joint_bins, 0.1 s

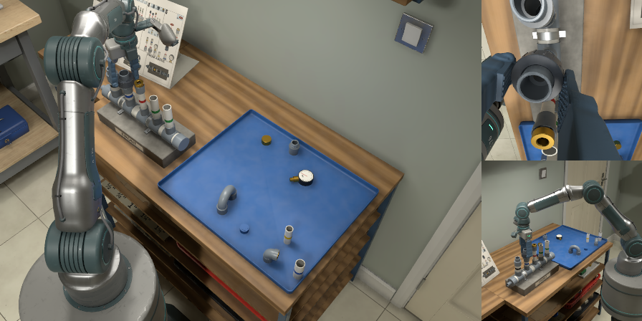R joints -38 35 77 0 67 148, 526 395 204, 0 1 -100, 94 -34 0, 54. Torso joints 96. Base. Camera -138 -607 1209, 48 40 -78, 65 -76 1

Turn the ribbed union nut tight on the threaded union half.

128 127 130 128 127 147 154 128 128 128 128
